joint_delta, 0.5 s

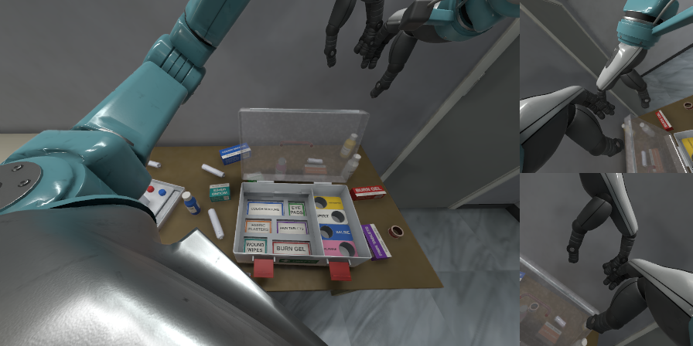R joints 98 4 -58 81 54 -77 37, 565 102 451, 21 21 -95, 79 54 29, 66, tips 15 6 125, 21 87 126, 4 87 125. L joints 96 37 -45 99 72 -90 24, 548 160 484, 18 -11 -98, -85 49 -21, 52, tips 15 -13 124, 21 -80 125, 4 -81 126. Torso joints 303. Base. Camera 130 50 594, 50 39 -77, 62 -79 0

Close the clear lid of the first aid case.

R502499500502503496500499t500500500i501500499m500500500 L502497500499500500499502t500500500i501498500m500500499 B500535473
